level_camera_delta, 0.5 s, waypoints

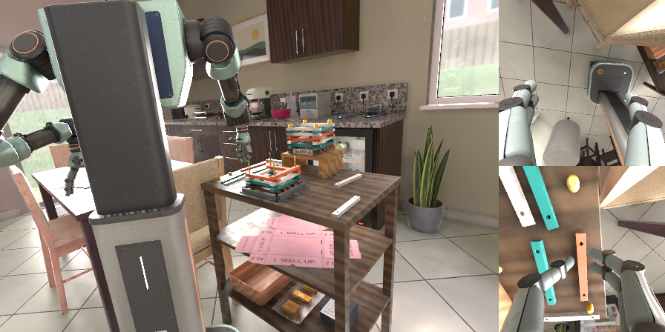R -52 328 1374, 0 100 0, -64 0 77, 22, tips 0 -20 146, 12 19 147, -12 19 147. L -629 285 955, 0 100 -1, 100 0 10, 126, tips 0 75 145, 12 -74 147, -12 -74 147. Base. Camera 385, -2 26 97, 100 9 0

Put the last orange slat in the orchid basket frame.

R502499498500500500500t500500500i500500500m500500500 L503499498500500500500 B498498501
